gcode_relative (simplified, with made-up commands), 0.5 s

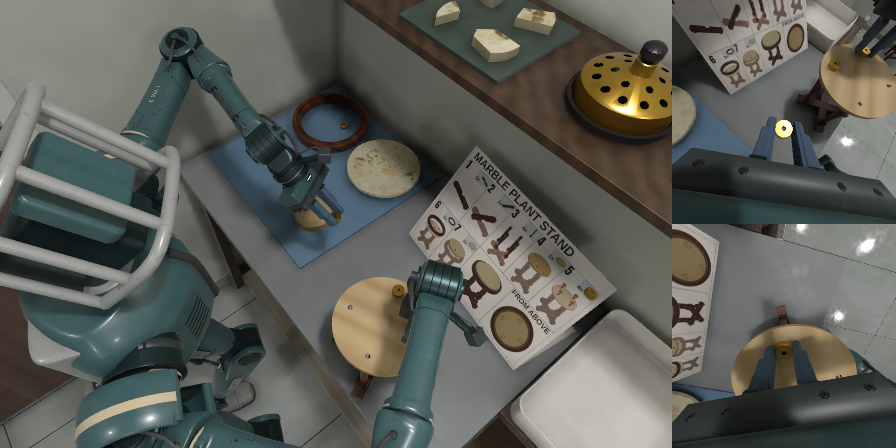R 497 -172 229, -1 -1 -100, -70 -71 1, 23. L 423 111 268, 50 -42 -76, -64 -77 0, 22. Base. Camera 257 -426 1073, 17 53 -83, 95 -31 -1

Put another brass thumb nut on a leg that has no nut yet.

T1 G91 G1 X0.1 Y0.6 Z0.7 A-0.1 B-0.7 C-51.6 S18.6
T2 G91 G1 X0.0 Y0.0 Z0.0 A0.0 B0.0 C0.0 S0.0
